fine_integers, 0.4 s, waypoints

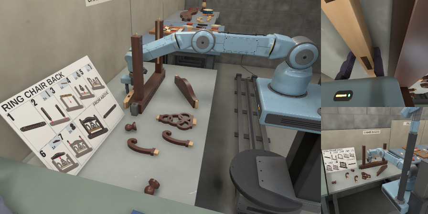R 776 71 13, 0 -1 -100, -100 -7 0, 46. Base. Camera 386 1045 573, 22 -82 -53, -96 -27 1
77569,7134,1256,22969,-21359,35,4567,0,0,0

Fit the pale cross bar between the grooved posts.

77599,7168,1246,22964,-21364,32,0,3,-33,0
